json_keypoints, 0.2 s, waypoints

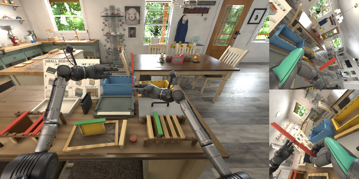R 594 0 1119, -3 100 -3, 97 2 -25, 9, tips 15 33 124, 23 59 125, 6 57 125, -10 43 56, -22 42 51. L 623 98 1224, 1 -100 0, -95 -1 31, 29, tips 15 -25 124, 24 -69 125, 6 -69 125, -10 -40 66, -21 -39 60. Base. Head 0 30. Camera 108 0 1421, 85 0 -53, 0 -100 0
{"right": {"points": [597.6, -119.4, 1123.6, 579.7, 0.1, 1123.2, 608.1, 0.8, 1115.8], "thumb": [15.2, 33.5, 124.0], "index": [23.5, 58.9, 125.3], "middle": [6.3, 56.7, 124.9], "ring": [-10.0, 43.2, 56.1], "little": [-22.0, 42.0, 51.0]}, "left": {"points": [621.8, 217.7, 1223.7, 599.7, 97.4, 1231.5, 646.8, 98.0, 1216.3], "thumb": [15.3, -24.7, 124.4], "index": [23.6, -69.3, 125.4], "middle": [6.4, -69.1, 125.0], "ring": [-10.0, -40.3, 66.4], "little": [-21.2, -38.9, 59.8]}, "base": [0.0, 0.0, 0.000], "head": [0.001, 0.523]}

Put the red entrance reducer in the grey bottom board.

{"right": {"points": [597.8, -112.5, 1121.9, 584.5, 7.2, 1124.2, 603.8, 7.8, 1119.1], "thumb": [14.4, 46.6, 119.9], "index": [22.7, 54.3, 123.9], "middle": [5.6, 47.9, 120.3], "ring": [-10.1, 43.4, 56.1], "little": [-21.5, 41.6, 51.3]}, "left": {"points": [621.9, 217.7, 1223.3, 599.8, 97.4, 1231.2, 646.8, 98.0, 1215.9], "thumb": [15.4, -24.6, 124.4], "middle": [6.3, -68.9, 125.2], "ring": [-10.1, -40.7, 66.4], "little": [-20.5, -38.8, 60.0]}, "base": [0.0, 0.1, 0.000]}
